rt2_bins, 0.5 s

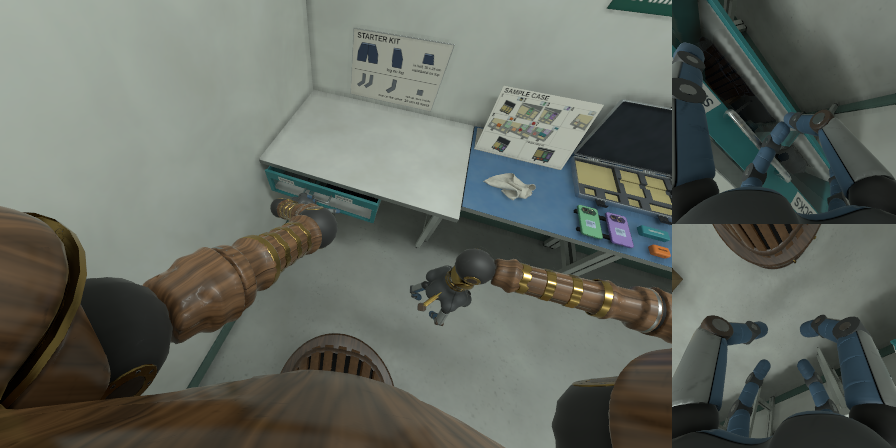R 367 -265 900, -1 0 -100, 100 -4 -1, 70, tips 0 -45 179, 45 0 179, 0 44 179, -45 0 178. L 804 247 696, 61 -31 -73, -77 0 -64, 0, tips 0 13 179, 132 0 169, 1 0 170, -131 0 169. Base. Head 10 58. Camera 103 10 1713, 52 9 -85, 18 -98 0

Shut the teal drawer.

0 128 128 116 128 128 128 164 128 128 128 128 128 128 128 128 128 128 128 128 128 128 127 128 128 128 251 128 128 128 128 128 128 128 128 128 128 128 128 128 128 128 128 128
